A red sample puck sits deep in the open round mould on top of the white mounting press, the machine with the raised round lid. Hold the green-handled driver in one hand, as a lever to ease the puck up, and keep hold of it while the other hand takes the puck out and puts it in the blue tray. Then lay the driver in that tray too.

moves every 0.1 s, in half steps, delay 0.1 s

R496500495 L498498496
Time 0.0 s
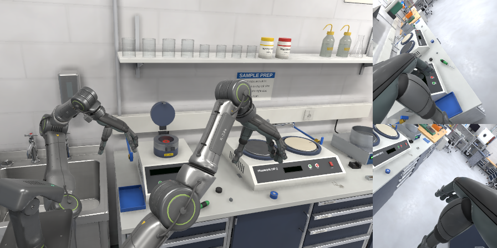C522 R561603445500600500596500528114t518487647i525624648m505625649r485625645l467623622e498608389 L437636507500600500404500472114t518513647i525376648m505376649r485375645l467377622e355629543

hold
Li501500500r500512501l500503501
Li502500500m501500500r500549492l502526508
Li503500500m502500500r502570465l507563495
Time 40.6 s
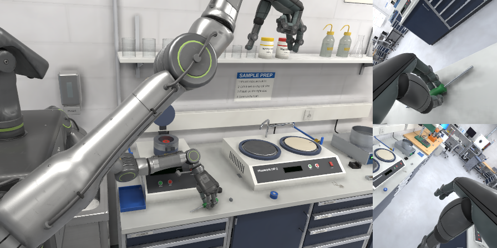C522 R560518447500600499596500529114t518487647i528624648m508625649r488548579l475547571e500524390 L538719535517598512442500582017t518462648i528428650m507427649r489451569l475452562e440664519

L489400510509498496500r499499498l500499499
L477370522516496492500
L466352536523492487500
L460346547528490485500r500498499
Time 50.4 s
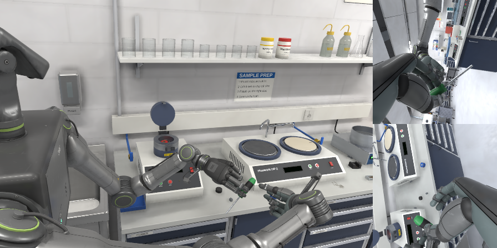C522 R580646461439513578556577531043t518525648i528587650m508586649r488548579l475547571e523632367 L561654470584553493480544588017t518463648i528428649m507427648r488449566l474451561e442678494

hold
R496496495
R493494494 L497498499
Lt502481494
R493496494
hold
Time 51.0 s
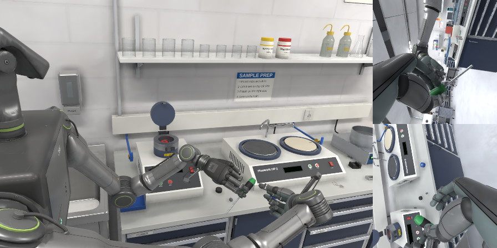C522 R580646461439513578556577531043t518525648i528587650m508586649r488548579l475547571e523633367 L561654470584553493480544588017t518463648i528428649m507427648r488449566l474451561e442678495

hold
hold
R485500511498498501500
R474502525
R461506540496496502500
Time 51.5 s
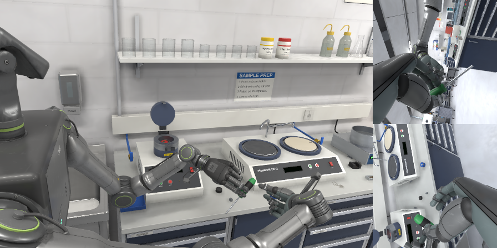C522 R580646461439513578556577531043t518525648i528587650m508586649r488548579l475547571e523633368 L561654470584553493480544588017t518463648i528428649m507427648r488449566l474451561e442678495

R458506546496496500500
R456508547
R459506544
R464506537
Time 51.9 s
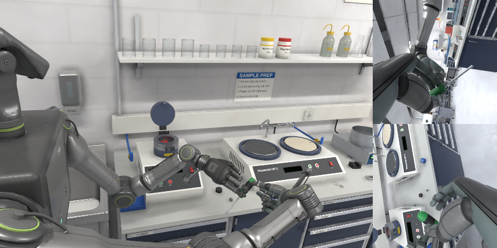C522 R574647468437514576555578531043t518525648i528587650m508586649r488548579l475547571e520634372 L561654470584553493480544588017t518463648i528428649m507427648r488449566l474451561e442678495

R472504529 Lt501482494m500507498
R481500516
hold
hold
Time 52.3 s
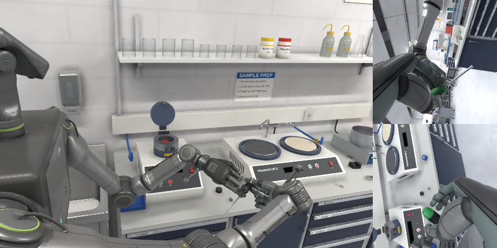C522 R570648473437515576555578530043t518525648i528587650m508586649r488548579l475547571e518636375 L561654470584553493480544588017t517463648i527428649m507427649r488449566l474451561e442678495

hold
hold
Rt500504500i500495500m500497500
Rt500505500i500494500m500495500
Rt500505500i500494500m500495500
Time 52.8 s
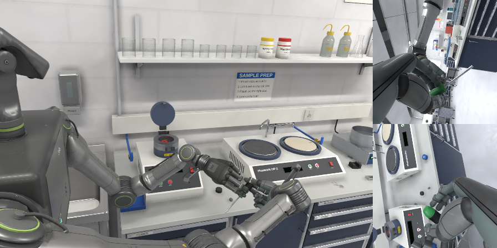C522 R570648473437515576555578530037t518528648i528583650m508583649r488548579l475547571e518636375 L561654470584553493480544588017t517463648i527428649m507427649r488449566l474451561e442678495

R496498497t500505500i500494500m500495500
Rt500504500i500494500m500495500
Rt500504500i500493500m500495500
Rt500504500i500493500m500495500
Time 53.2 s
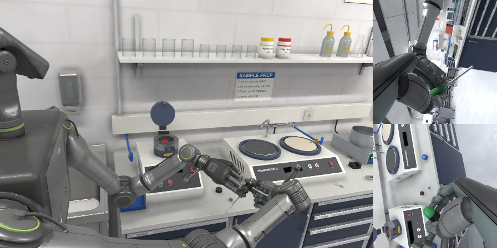C522 R570648473437515576555578530025t518533648i528576650m508577649r488548579l475547571e518636375 L561654470584553493480544588017t517463648i527428649m507427649r488449566l474451561e442678495

Rt500505500i500499499m500495500
Rt499500500i500500499m500495500
Rt500504499i499495499m500499499
Rt500510497i499490498m500496498r500500497l500500498
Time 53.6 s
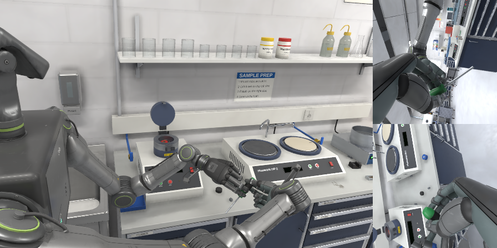C522 R570648473437515576555578530022t518534648i528574649m508574650r488548579l475547571e518636375 L560654470585553493480544588017t517463648i527428649m507427649r488449566l474451561e442678495

Rt501518495i498488497m499493497r500500496l500500497
Rt502520494i498488496m499491496
Rr500500496l501501497
Rl501501497
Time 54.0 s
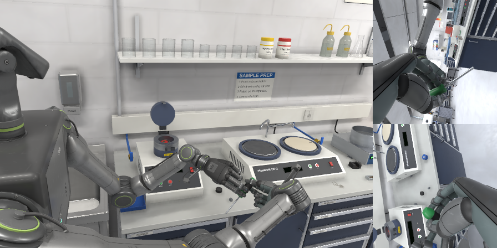C522 R570648474437515576555578530019t518536648i528573650m507573649r488548575l475547568e518636375 L561654470585553493480544588017t517462648i527428649m507427649r488449566l474451561e442678494

Rr500500497
Rm500492497r500501497l500500497
hold
Rr500501497l500500497
Rr499501497l500501497 Lt501491498i500505498m500504498
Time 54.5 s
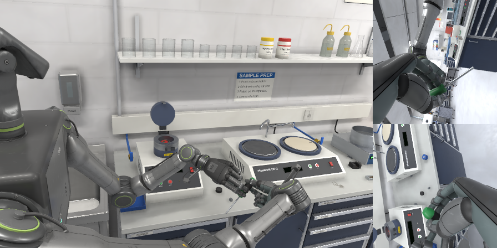C522 R570648474437515576555578530019t518536648i528573650m508573649r489548570l475548563e518636375 L561654470585553493480544588017t517462648i527428649m507427649r488449566l474451561e442678494

Lt500499500i500501500m500501500
Lt500501500i500499500m500499500
Rr500502499l500501499
Lt500501500i500499500m500499500
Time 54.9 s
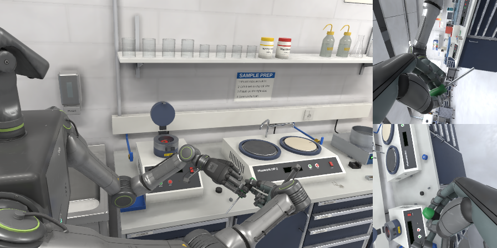C522 R570648473437515576555578530019t518536648i528572650m508573649r488550567l474550561e518636375 L561654470584553493480544588021t517465648i528426649m507425649r488449566l474451561e442678495

Li500499500m500499500
Lt500505500i499495500m500495500r500500501
Lt501508500i500491500m500492500r500501502l501502503
L498498496t501509500i500489500m500490500r500502507l501502506
Li501493500m500494500r500502505l500501504
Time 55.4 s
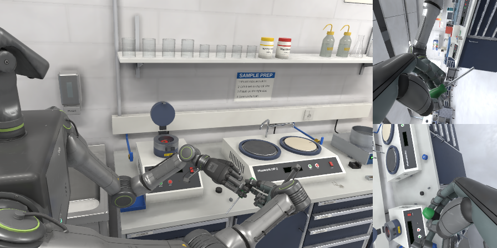C522 R570648473437515576555578530019t518536648i528572650m508573649r488551567l474550561e518636375 L561654470584553493480544588037t518472648i528418649m507417649r488450569l474452564e442678495

Lt500502500r500503505l500501503
Lr500502504l500500502
hold
Lr500500503l501500502
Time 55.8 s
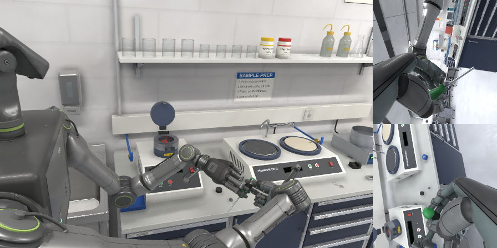C522 R570648473437515576555578530019t518536648i528572650m508573649r488551567l474550561e518636375 L561654470584553493480544588042t518474648i528415649m508415649r488453576l474453567e442678494

Ll500500502
Lr500499502l500500502
Ll500500502
Lr500499501
hold
Ll501501501
hold
L486490498
L465476501
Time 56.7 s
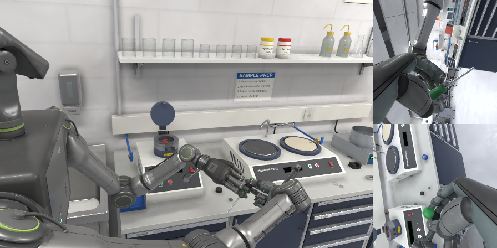C522 R570648473437515576555578530019t518536648i528572650m508573649r488551567l474550561e518636375 L560654470584553493480544588042t518474648i528415649m508415649r488452578l475454571e442678495

L439462511501498502500
L413450532501496506500
L407452561500492515500
L414462595502486523500
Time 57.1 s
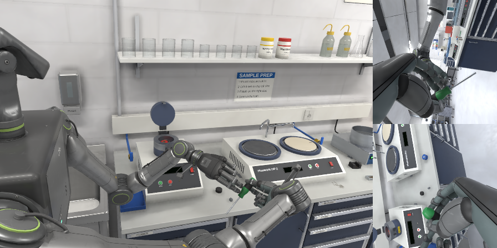C522 R570648473437515576555578530019t518536648i528572650m508573649r488551567l474550561e518636375 L550648474583555495477543588042t518474648i528415649m508415649r488452578l475454571e436678503

L427476622503480530500
L439486639503476534500
L444488645503474534500
L445490647502472532500
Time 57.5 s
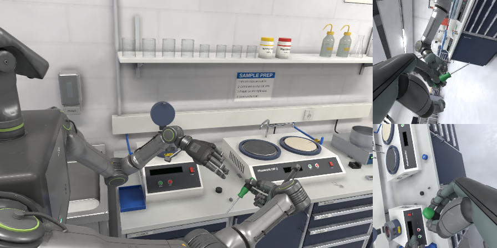C522 R570648474437515576555578530019t518536648i528572650m508573649r488551567l474550561e518636375 L539646494573568504462537585042t518474648i528415649m508415649r488452578l475454571e426667524

L444490645502470532500
R496496495 L445490647501468530500
Rt504519494m499491496r500501499 L444490645503466530500
L445490647502466528500
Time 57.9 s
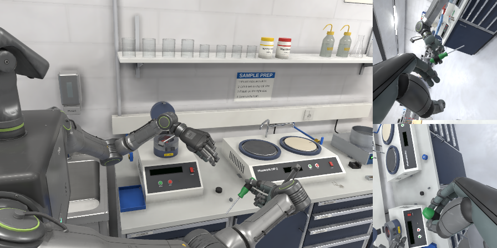C522 R570648474437515576555578530019t518536648i528572650m507573649r488551567l474550560e518636375 L531645517560579514443529577042t518474648i528415649m508415649r488452578l475454571e415652541

L445492647502464528500
L445492647501464526500
L445492647502462523500
L447492646503462521500
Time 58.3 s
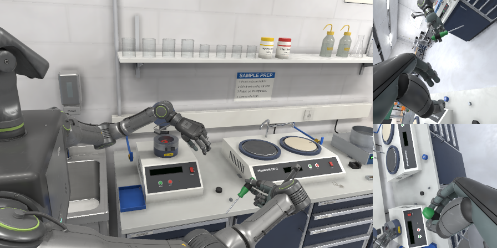C522 R570648474437515576555578530019t518536648i528573650m507573649r488551567l474550560e518636375 L522645541544586524427520565042t518474648i528415649m508415649r488452578l475454571e405638551

L447492642502462519500
L450494634504462518500
L454494623503466516500
L460494607503468512500
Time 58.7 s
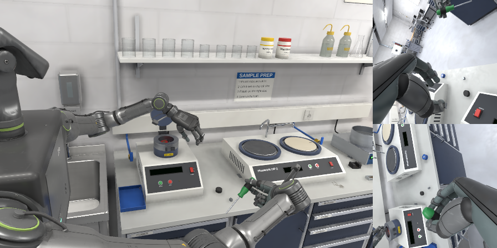C522 R570648474437515576555578530019t518536648i528573650m507573649r488551567l474550560e518636375 L514645562530590532414511550042t518474648i528415649m508415649r488452578l475454571e398627557

L465494591504474509500
L472496573503478505500
L478496552503484505500
hold
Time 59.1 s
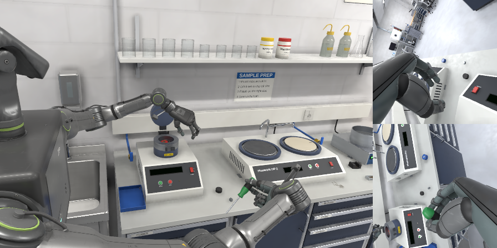C522 R570648474437515576555578530019t518536648i528573650m507573649r488551567l474550560e518636375 L509644575522591536408507539042t518474648i528415649m508415649r488452578l475454571e395622558

hold
hold
L497496499
Rt502519494m500492497
hold
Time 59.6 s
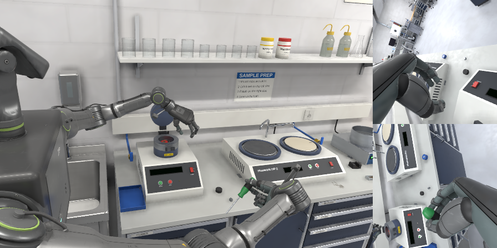C522 R570648474437515576555578530019t518536648i528573650m507573649r488551567l474550560e518636375 L508644577521591537407506537042t518474648i528415649m508415649r488452578l475454571e395622559

hold
hold
Lt500504501i499494501m500504497
Lt500516502i497481502m499520484
